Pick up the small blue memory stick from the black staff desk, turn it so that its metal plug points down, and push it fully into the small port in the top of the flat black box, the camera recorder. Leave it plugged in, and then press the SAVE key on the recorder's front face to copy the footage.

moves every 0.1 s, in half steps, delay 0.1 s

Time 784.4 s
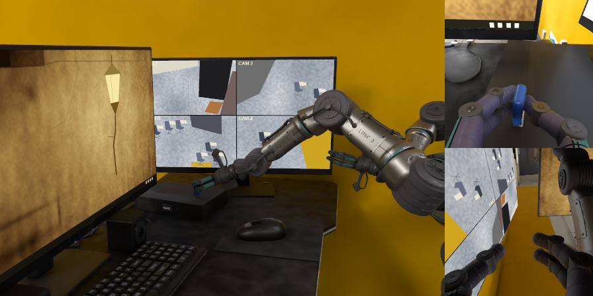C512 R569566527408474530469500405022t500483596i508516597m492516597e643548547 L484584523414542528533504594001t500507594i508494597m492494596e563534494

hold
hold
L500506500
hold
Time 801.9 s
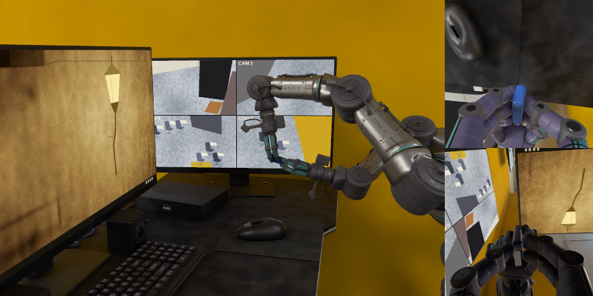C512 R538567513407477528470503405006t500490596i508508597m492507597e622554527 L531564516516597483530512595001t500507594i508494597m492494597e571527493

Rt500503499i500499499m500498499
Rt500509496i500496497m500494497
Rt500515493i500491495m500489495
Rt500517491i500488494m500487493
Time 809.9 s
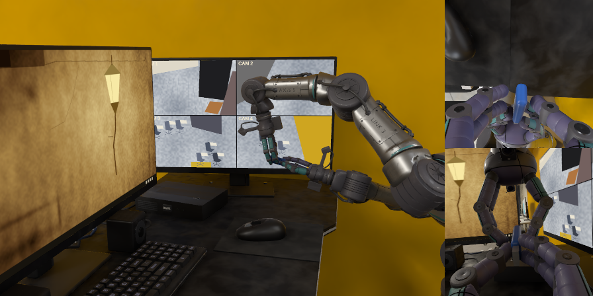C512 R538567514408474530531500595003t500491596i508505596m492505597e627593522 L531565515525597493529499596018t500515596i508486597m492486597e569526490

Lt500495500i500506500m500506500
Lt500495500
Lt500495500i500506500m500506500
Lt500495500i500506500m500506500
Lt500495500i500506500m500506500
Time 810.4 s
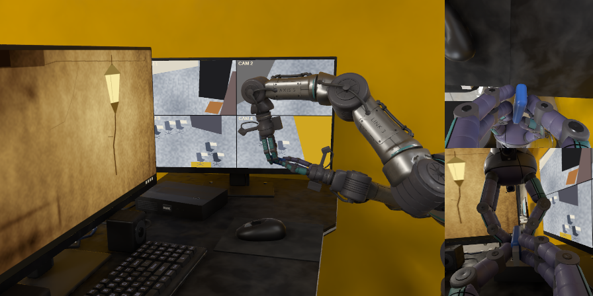C512 R538567514408474530531500595003t500491596i508505596m492505597e627593522 L531565515525597493529499596007t500510596i508492597m492491597e569526490

Lt500498499i500503499m500502499
Lt500492495i500507496m500506496
Lt500486492i500511494m500511494
Lt500483490i500513493m500513493
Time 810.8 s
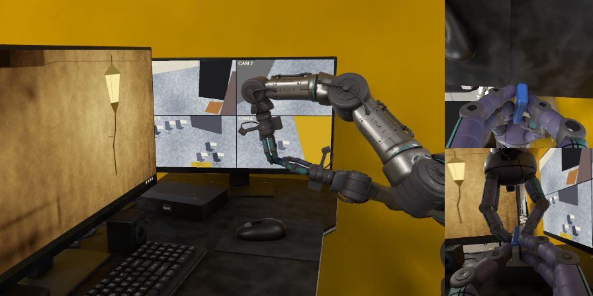C512 R538567514408474530531500595003t500491596i508505596m492505597e627593522 L531565515525597493529499596005t500509596i508494598m492493597e569526490

Lt500484491
hold
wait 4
Rt500508496i500494497m500493497 Lt500478485i500519489m500518490
Rt500499500i500499500m500499500 Lt500473479i500523485m500522486
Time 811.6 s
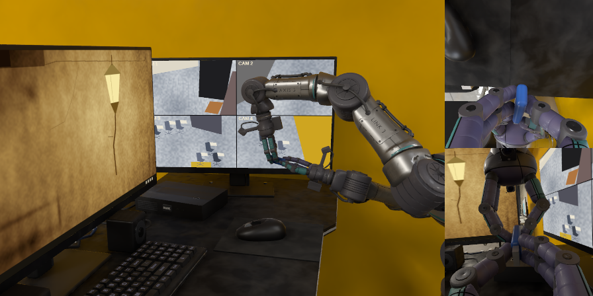C512 R538567514408474530531500595003t500491596i508505596m492505597e627593522 L531565515525597493529499596003t500508595i508494597m492494597e569526490

Ri500501500m500501500
Li500523484m500523485
Rt500499500i500501500 Lt500474480
Ri500501500m500500499
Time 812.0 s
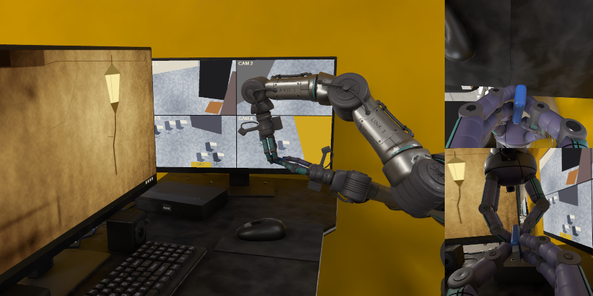C512 R538567514408474530531500595007t500489596i508507597m492507597e627593522 L531565515525597493529499596002t500507595i508494597m492494596e569526490

Rt500495500i500505500m500505499
Rt500493500i500509500m500511499
Rt500495500m500509500
Rt500498500m500505500
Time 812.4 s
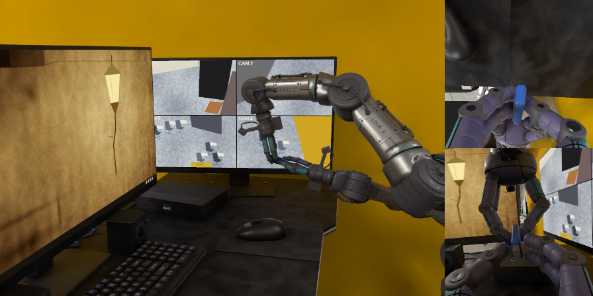C512 R538567514408474530531500595015t500485596i508511597m492511596e627593522 L531565515525597493529499596002t500507595i508494597m492494596e569526490

hold
hold
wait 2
R504500499 L493498501501500502500
R513502497 L481496506502500506500
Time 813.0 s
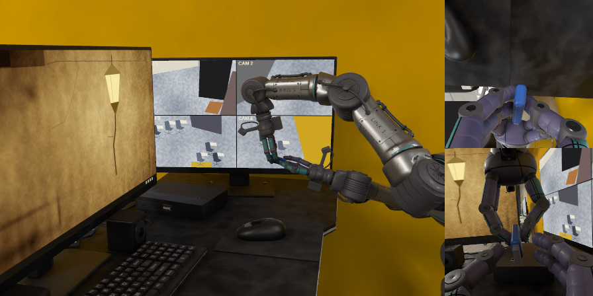C512 R538567514408474530531500595022t500483596i508516597m492516596e627593522 L531565515525597493529499596002t500507595i508494597m492494596e569526490

R522504495 L464496510507502520500
R533504496 L442496512515502540500
R543504501 L425500514522504554500
R546504505 L412508514525504563500
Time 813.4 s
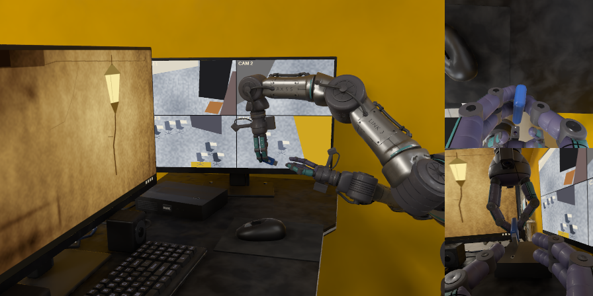C512 R543568513408474530531500595022t500483596i508516597m492516596e630596524 L523564517509600499530498596002t500507595i508494597m492494596e567526490

R549502511 L407516513526504567500
R551498517 L407522513526504567500
R555494524 L409528514526504567500
R557492530 L414534513526504567500
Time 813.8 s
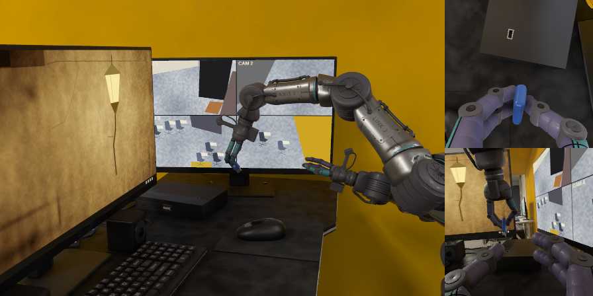C512 R553569516408474530531500595022t500483596i508516597m492516596e637599530 L503568520462591517534496594002t500507595i508494597m492494596e570526491

R555490534e548506532 L425536511525504563500t500475482i500524484
R552488537e549502530 L441538508522504557500
R544490533 L460532508517502548500
R531492524 L477518507513500534500
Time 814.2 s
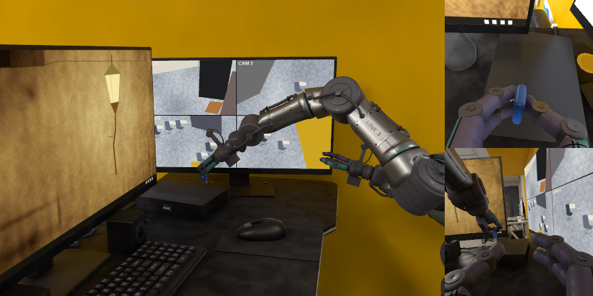C512 R565567523408474530531500595022t500483596i508516597m492516596e648600537 L486575523427560533539497592002t500507595i508494597m492494596e564527488

R517494514 L490508503508500519500
L496502501505500509500
hold
hold
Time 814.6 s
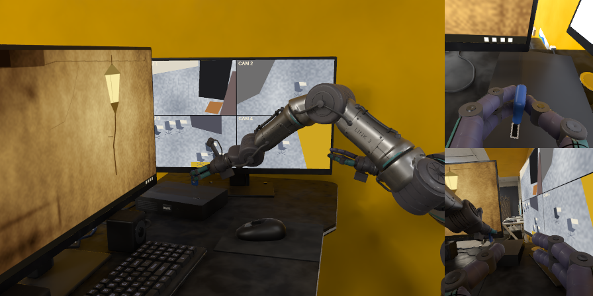C512 R569566527408474530531500595022t500483596i508516597m492516596e652599540 L482577524418545536539498592002t500507595i508494597m492494596e556528482

R500500500
L503504500
L506512498498498501500
L507516496
L507518499497498500500
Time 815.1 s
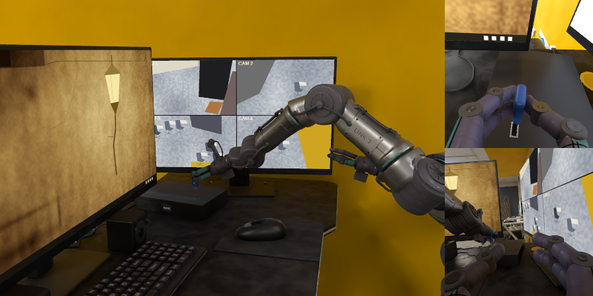C512 R569566527408474530531500595022t500483596i508516597m492516596e652599540 L483579524418544536539498592002t500507595i508494597m492494596e556528482

L504516499497496500500
L502510499
L500506500
L500502500
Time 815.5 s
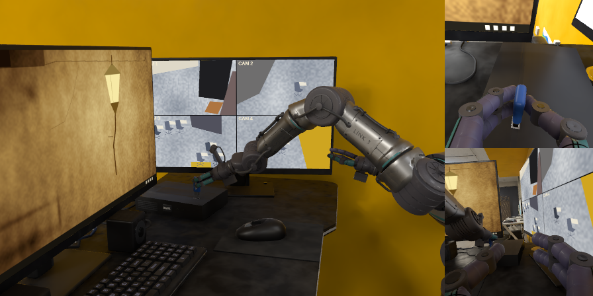C512 R569566527408474530531500595022t500483596i508516597m492516596e652599540 L484582524417545533537500593002t500507595i508494597m492494596e556530484

L500500500498500501500
L502498499
hold
L500498500
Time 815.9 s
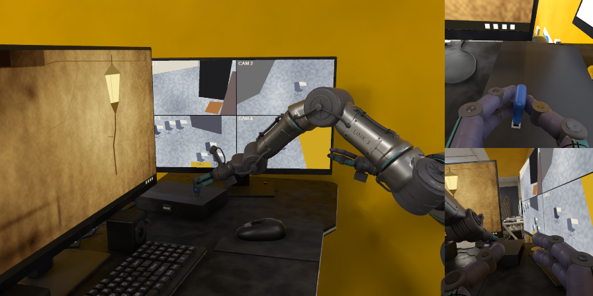C512 R569566527408474530531500595022t500483596i508516597m492516596e652599540 L484582524417545533537501593002t500507595i508494597m492494596e556530484

L500504500
L500510500
L500510500502500499500
L500508500i500524483m500524484
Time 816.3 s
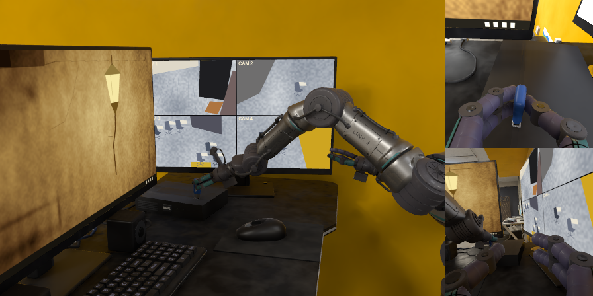C512 R569566527408474530531500595022t500483596i508516597m492516596e652599540 L484583524417545533537501593002t500507595i508494597m492494596e556530484

L502508499
L502508499
L500510500
L500512500
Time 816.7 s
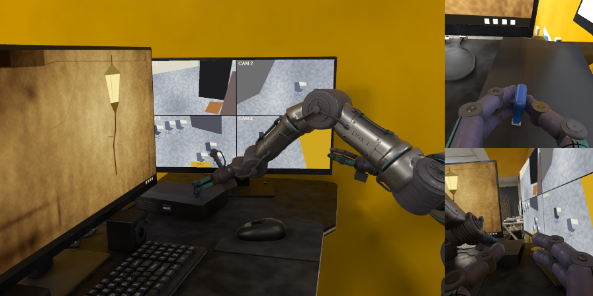C512 R569566527408474530531500595022t500483596i508516597m492516596e652599540 L484584524417544533537500593002t500507595i508495597m492494596e555531484

L500512500
L500514500
hold
hold
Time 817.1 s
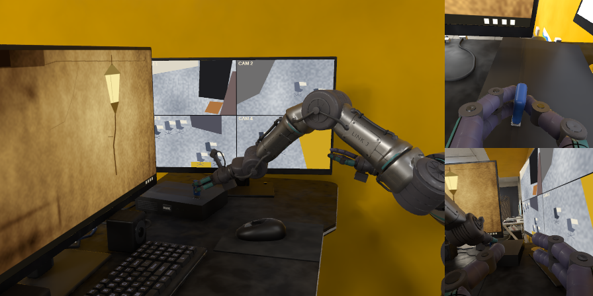C512 R569566527408474530531500595022t500483596i508516597m492516596e652599540 L484585524417544533537500593001t500507595i508495597m492494596e555531484

L502514499
hold
hold
hold
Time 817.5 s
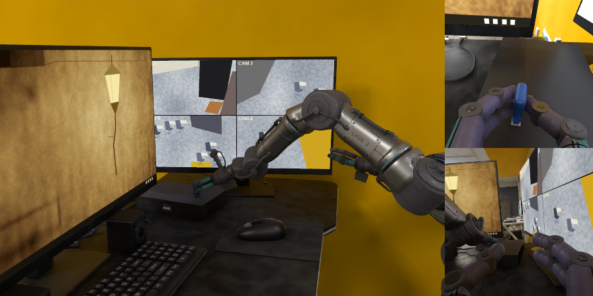C512 R570566527408474530531500595022t500483596i508516597m492516596e652599540 L484585524416544533537500593001t500507595i508495597m492494596e555531484

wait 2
L500516500i500525482
L499518498
L500520497t500473479i500524484
L502522499
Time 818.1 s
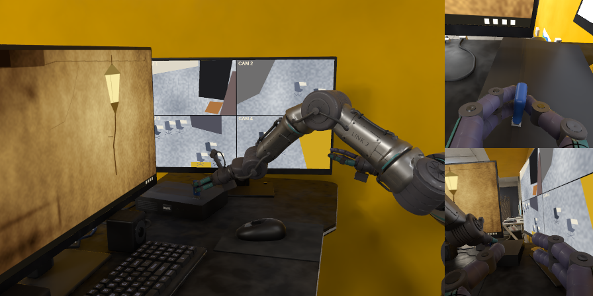C512 R570565527408474530531500595022t500483596i508516597m492516596e652599540 L484585524416543533537500593001t500507595i508495597m492494596e554532484

L502524499
L502526499
hold
L502528499
hold
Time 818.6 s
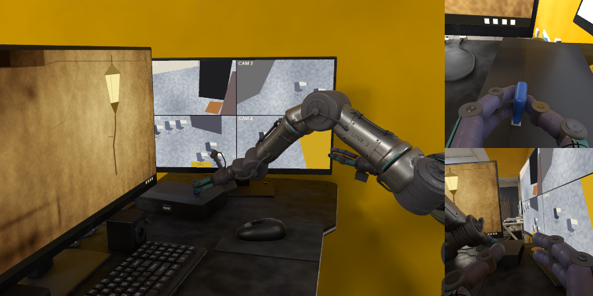C512 R570565526408474530531500595022t500483596i508516597m492516596e652599540 L484585524416543534537500593001t500507595i508494597m492494596e554532484

hold
L500528500
hold
hold
hold
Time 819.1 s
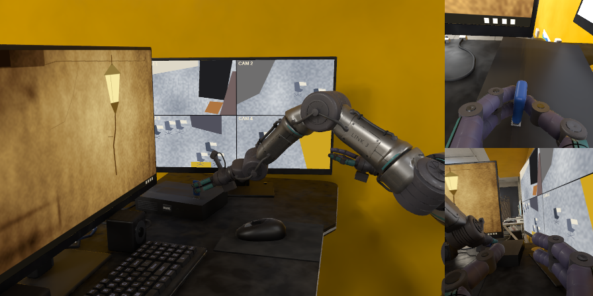C512 R570565526408474530531500595022t500483596i508516597m492516596e652599540 L483585524416543534537500593001t500507595i508494597m492494596e554532484

hold
L502520499
L502514499
L502508499
L502504499
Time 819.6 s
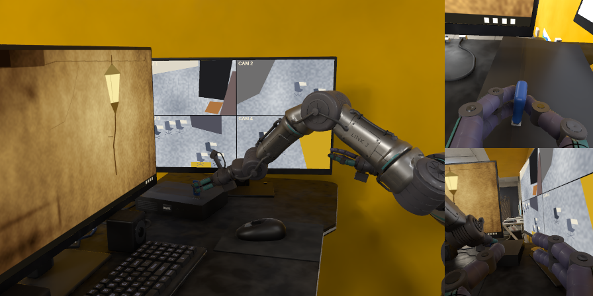C512 R570566527408474530531500595022t500483596i508516597m492516596e652599540 L484585524416543533537500593001t500507595i508494597m492494596e554532484

L502502499
L502500499
L500500500
hold
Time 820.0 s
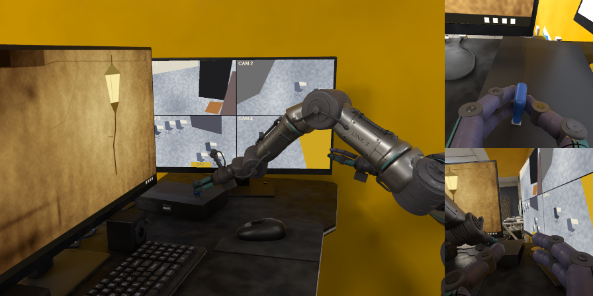C512 R569566527408474530531500595022t500483596i508516597m492516596e652599540 L484585524417545533537500593001t500507595i508494597m492494596e555531484

hold
hold
L500500500
L497500500
hold
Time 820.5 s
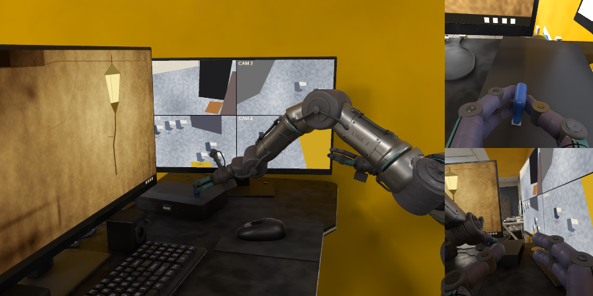C512 R569566527408474530531500595022t500483596i508516597m492516596e652599540 L484585524417545533537500593001t500507595i508494597m492494596e555531484

hold
hold
L504500499
L507500499
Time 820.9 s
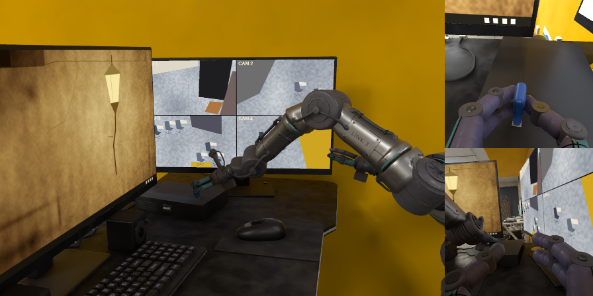C512 R569566527408474530531500595022t500483596i508516597m492516596e652599540 L483585524417545533537500593001t500507595i508494597m492494596e555531484

L504502499
L502506499
L502508499
L500510500
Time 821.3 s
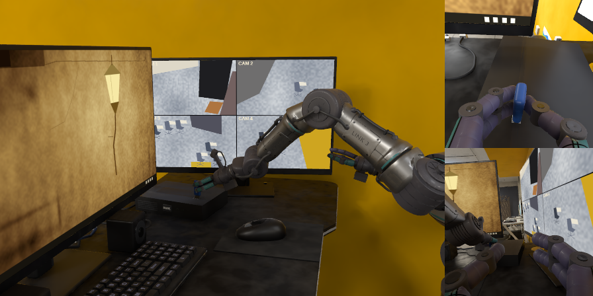C512 R569566527408474530531500595022t500483596i508516597m492516596e652599540 L484585524417545533537500593001t500507595i508494597m492494596e555531484

L500512500
L502514499
L502516499
hold
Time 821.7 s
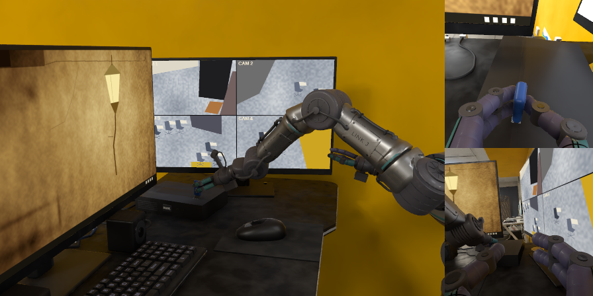C512 R569566527408474530531500595022t500483596i508516597m492516596e652599540 L484585524417544533537500593001t500507595i508494597m492494596e555531484

L500516500
hold
hold
L502516499
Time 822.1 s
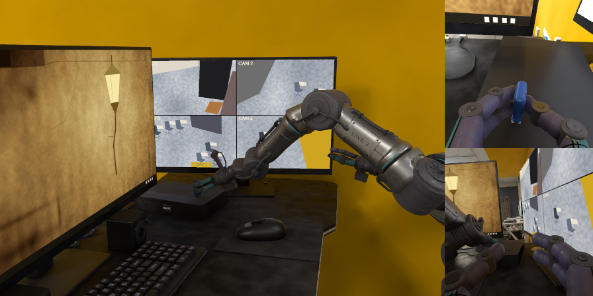C512 R570566527408474530531500595022t500483596i508516597m492516596e652599540 L484585524416544533537500593001t500507595i508494597m492494596e554531484

hold
hold
L500510500
L500504500
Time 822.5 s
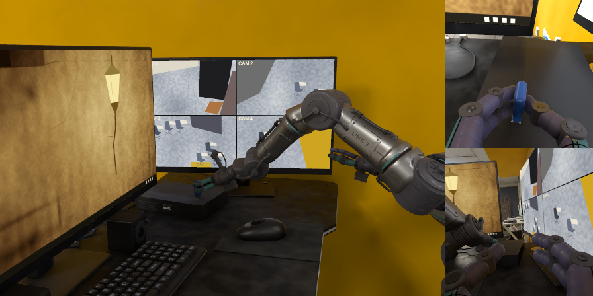C512 R570566527408474530531500595022t500483596i508516597m492516596e652599540 L484585524416544533537500593001t500507595i508494597m492494596e554531484

L502500499
L502496499
L497496500
L496496501
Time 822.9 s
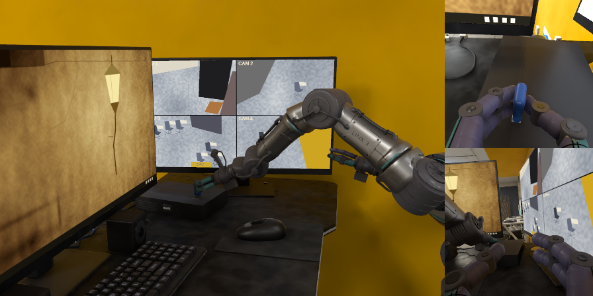C512 R569566527408474530531500595022t500483596i508516597m492516596e652599540 L484584523417545533537500593001t500507595i508494597m492494596e555530484

hold
L498498501
hold
hold
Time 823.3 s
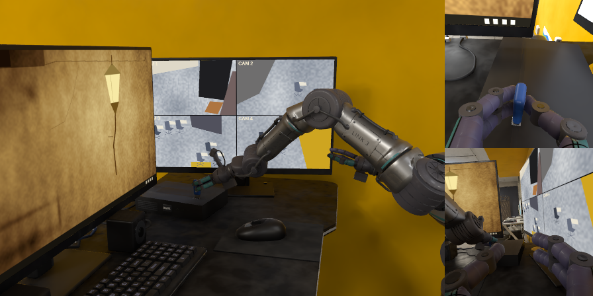C512 R569566527408474530531500595022t500483596i508516597m492516596e652599540 L484584524417545533537500593001t500507595i508494597m492494596e555531484

hold
L500500500498498501500
L500500500498498504500
L500500500498498504500
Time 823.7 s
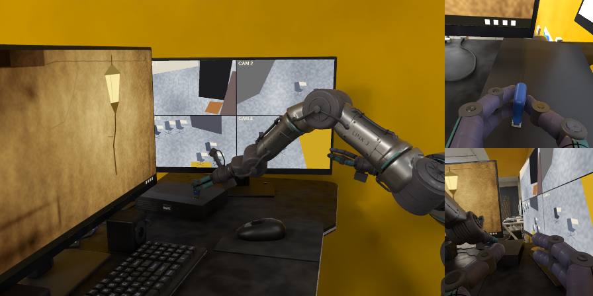C512 R569566527408474530531500595022t500483596i508516597m492516596e652599540 L483584524416545532536501593001t500507595i508494597m492494596e555531485

L500500500498498504500
hold
hold
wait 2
L502502499
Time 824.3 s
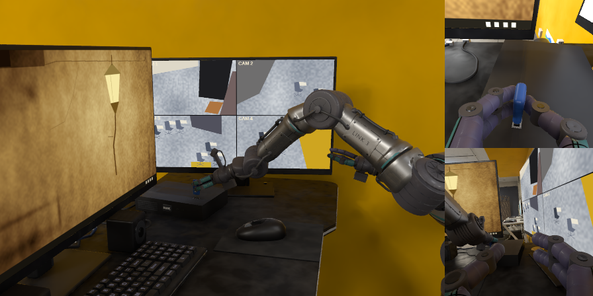C512 R569566527408474530531500595022t500483596i508516597m492516596e652599540 L483584524415543531535502593001t500507595i508494597m492494596e556532486

hold
L500504500
L500504500
L500506500
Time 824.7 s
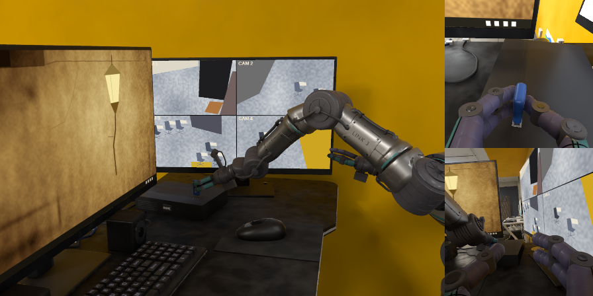C512 R569566527408474530531500595022t500483596i508516597m492516596e652599540 L483585524415543531535502593001t500507595i508494597m492494596e556532486

L500506500
L500508500
L499508498
L499510498
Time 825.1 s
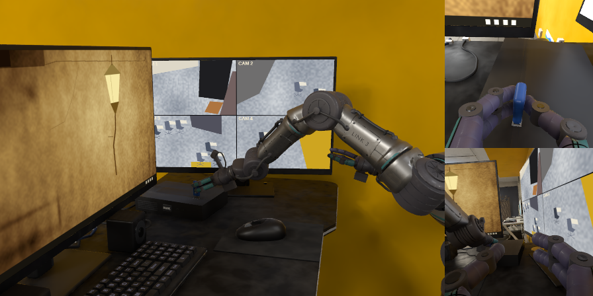C512 R569566527408474530531500595022t500483596i508516597m492516596e652599540 L484585524415542531535502594001t500507595i508494597m492494596e555532486

L500512500
L500512500
L500498500
hold
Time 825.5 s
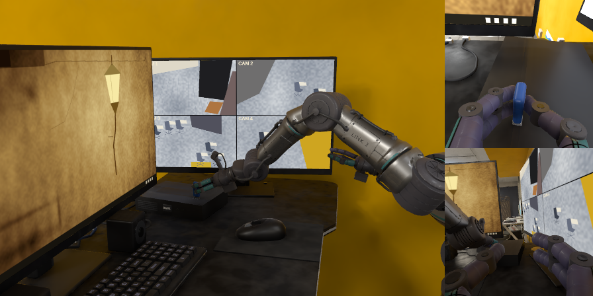C512 R569566527408474530531500595022t500483596i508516597m492516596e652599540 L484586524415542531535502594001t500507595i508494597m492494596e555533486

hold
hold
hold
hold
L500504500
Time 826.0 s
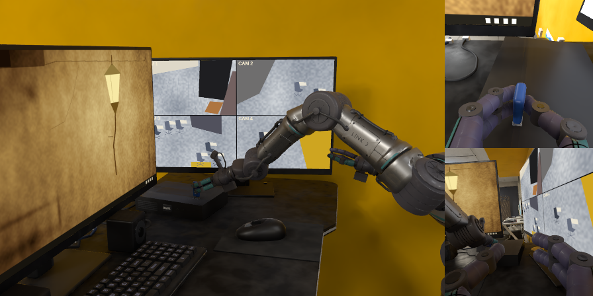C512 R569566527408474530531500595022t500483596i508516597m492516596e652599540 L483585524415543531535502593001t500507595i508494597m492494596e555532486

L500508500
L500510500
L500510500
L500512500
